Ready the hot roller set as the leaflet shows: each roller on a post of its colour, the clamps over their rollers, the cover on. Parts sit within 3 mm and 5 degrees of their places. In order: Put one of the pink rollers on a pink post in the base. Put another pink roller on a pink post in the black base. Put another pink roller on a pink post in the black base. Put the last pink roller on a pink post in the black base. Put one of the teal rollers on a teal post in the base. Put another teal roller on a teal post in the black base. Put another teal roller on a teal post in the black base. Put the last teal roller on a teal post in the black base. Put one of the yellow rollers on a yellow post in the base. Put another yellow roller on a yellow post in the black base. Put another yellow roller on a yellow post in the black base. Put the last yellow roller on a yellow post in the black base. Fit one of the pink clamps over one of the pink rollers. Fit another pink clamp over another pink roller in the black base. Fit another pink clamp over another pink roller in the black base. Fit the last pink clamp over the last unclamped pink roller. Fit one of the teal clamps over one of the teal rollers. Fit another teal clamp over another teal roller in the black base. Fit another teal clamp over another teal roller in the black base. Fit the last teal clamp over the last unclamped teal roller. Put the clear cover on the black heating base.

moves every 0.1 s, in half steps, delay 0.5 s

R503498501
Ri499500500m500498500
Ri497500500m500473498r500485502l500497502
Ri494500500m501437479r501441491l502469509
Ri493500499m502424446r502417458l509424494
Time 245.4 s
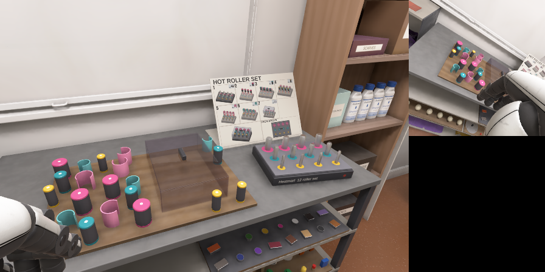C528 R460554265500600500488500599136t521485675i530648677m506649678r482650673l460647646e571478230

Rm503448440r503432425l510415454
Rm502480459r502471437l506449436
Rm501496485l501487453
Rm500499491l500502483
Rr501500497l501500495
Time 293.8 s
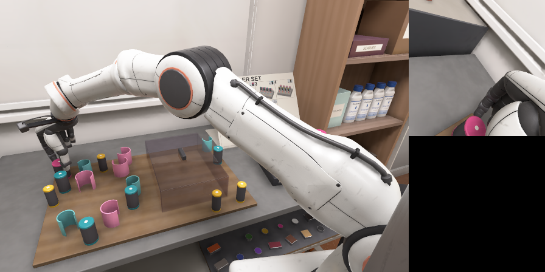C528 R384616418500600500421500561031t521530676i521604678m509562605r486558593l469555584e498527347

Rt501511498i501490498m500500496r500500496l501501496
Rt501514497i501486497m500500495
Rm500500495r500500496l501501496
Rt501514497i502486497m500500495r500500496l501501497
Rm500500496r500501496l501501497
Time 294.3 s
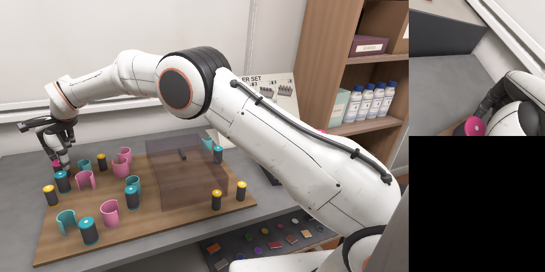C528 R384616418500600500421500561025t521534677i522599678m509562605r486558593l469555584e498527347

Rm500500496r500501496l500501497
Rm500500496r500501496l500501497
Rm500500496r499501496l500501497
Rm500501496r499501496l500501497
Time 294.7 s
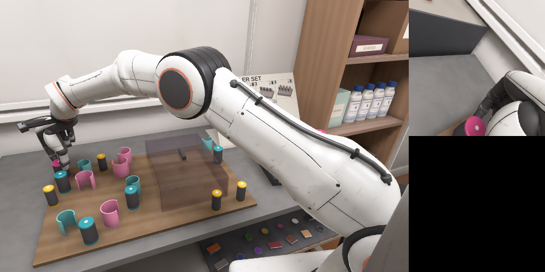C528 R384617418500600500421500561022t521536676i521597677m509562599r486558588l470557579e498527347

R501496497
Rm500502498r500502498l500501498
hold
hold
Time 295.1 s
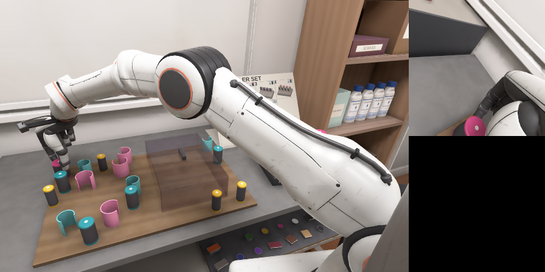C528 R384617418500600500421500561022t521536676i522596677m510562593r486559583l470558575e498527347

R503476497
R503452497
R501422497
R506404500
R530392506
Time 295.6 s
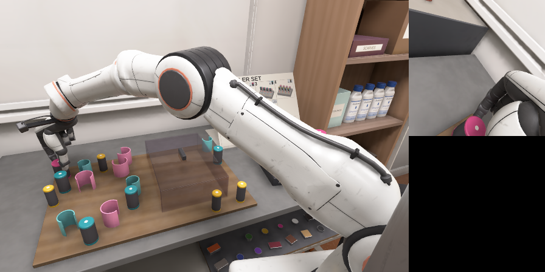C528 R384616418500600500421500561023t521536676i522596677m509564590r486560580l469560572e498528347

R558396512
R591428518
R616466522
R628490526
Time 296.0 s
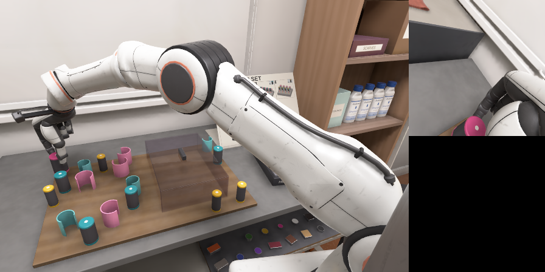C528 R384607418500600500421500561023t521536676i522596677m509564589r486561580l469560572e499524346

R635496527
R637498526
R639500528
R639498528
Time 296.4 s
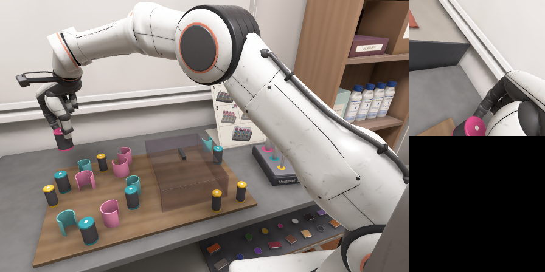C528 R396587420499600501421499561023t522536676i522596677m509564589r486561580l469560572e509510344

R639498528
R639498528
R639500528
R639500528
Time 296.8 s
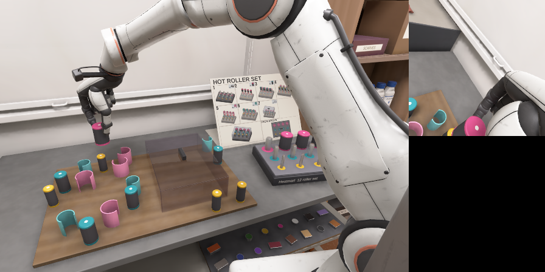C528 R424586426499600501421499561023t522536676i522596677m509564589r486561580l469560572e526495340

R639500528
R642500529
R640500529
R639500528
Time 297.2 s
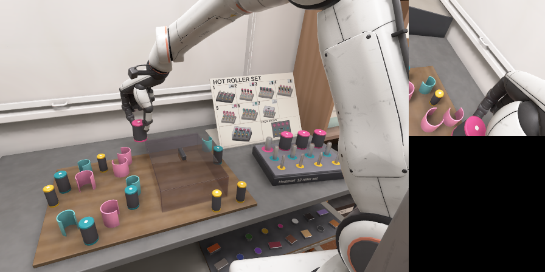C528 R453586432499600501421498561023t522536676i522596677m510564589r486561580l469560572e541487337

R639500528
R639498528
R639498528
R637500528
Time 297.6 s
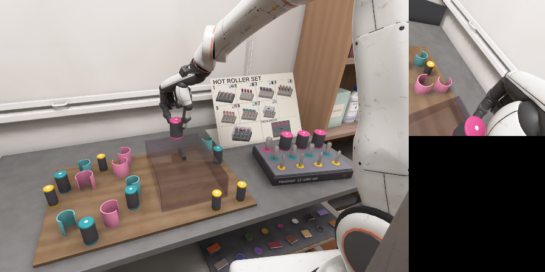C528 R483586438499600501421499561023t522536676i522596677m509564589r486561580l469560572e552484334

R639500528
R639500528
R635502527
R620508522
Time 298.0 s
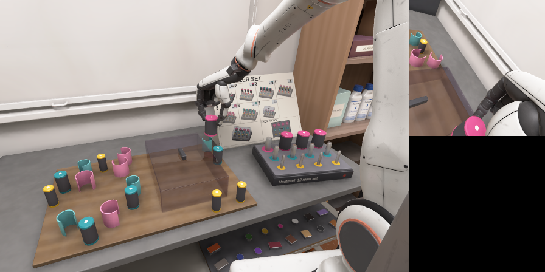C528 R513586444499600501421499561023t522536676i522596677m510564589r486561580l469560572e560483334

R602516519
R567524513
R534528506
R511520500
